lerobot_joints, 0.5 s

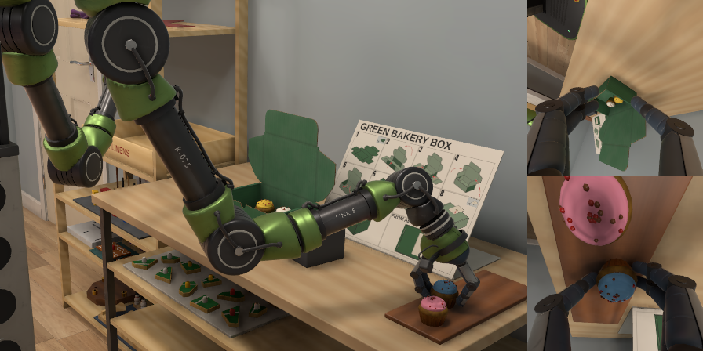R joints 23 20 87 -25 -73 -123, 616 -469 32, 23 6 -97, -26 97 0, 46, tips 0 -32 145, 12 31 146, -12 32 146. L joints 33 21 115 25 -102 -157, 533 378 204, 12 -51 -85, 85 49 -18, 44, tips 0 31 146, 12 -30 146, -12 -30 147. Torso joints 581. Base. Camera -414 -1141 614, 62 73 -28, 77 -64 1
{"right_j1.pos": 22.6, "right_j2.pos": 20.0, "right_j3.pos": 87.3, "right_j4.pos": -24.7, "right_j5.pos": -73.0, "right_j6.pos": -122.5, "right_grip.pos": 37, "right_thumb_x.pos": 0.0, "right_thumb_y.pos": -31.8, "right_thumb_z.pos": 145.0, "right_index_x.pos": 11.5, "right_index_y.pos": 31.5, "right_index_z.pos": 146.2, "right_middle_x.pos": -11.5, "right_middle_y.pos": 32.0, "right_middle_z.pos": 146.2, "left_j1.pos": 33.1, "left_j2.pos": 20.9, "left_j3.pos": 115.5, "left_j4.pos": 24.8, "left_j5.pos": -102.1, "left_j6.pos": -156.7, "left_grip.pos": 35, "left_thumb_x.pos": 0.0, "left_thumb_y.pos": 31.0, "left_thumb_z.pos": 145.6, "left_index_x.pos": 11.5, "left_index_y.pos": -30.1, "left_index_z.pos": 146.2, "left_middle_x.pos": -11.5, "left_middle_y.pos": -30.1, "left_middle_z.pos": 146.5, "t1.pos": 581.1, "forward.pos": 0.0, "left.pos": 0.0, "turn_left.pos": 0.0}

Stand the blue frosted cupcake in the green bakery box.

{"right_j1.pos": 22.7, "right_j2.pos": 20.6, "right_j3.pos": 89.4, "right_j4.pos": -24.4, "right_j5.pos": -75.4, "right_j6.pos": -123.7, "right_grip.pos": 21, "right_thumb_x.pos": 0.0, "right_thumb_y.pos": -23.4, "right_thumb_z.pos": 143.2, "right_index_x.pos": 11.5, "right_index_y.pos": 24.0, "right_index_z.pos": 144.9, "right_middle_x.pos": -11.5, "right_middle_y.pos": 23.9, "right_middle_z.pos": 145.0, "left_j1.pos": 33.1, "left_j2.pos": 20.9, "left_j3.pos": 115.5, "left_j4.pos": 24.8, "left_j5.pos": -102.2, "left_j6.pos": -156.7, "left_grip.pos": 35, "left_thumb_x.pos": 0.0, "left_thumb_y.pos": 30.7, "left_thumb_z.pos": 145.9, "left_index_x.pos": 11.5, "left_index_y.pos": -30.2, "left_index_z.pos": 146.2, "left_middle_x.pos": -11.5, "left_middle_y.pos": -30.3, "left_middle_z.pos": 146.4, "t1.pos": 581.2, "forward.pos": 0.0, "left.pos": 0.1, "turn_left.pos": 0.0}
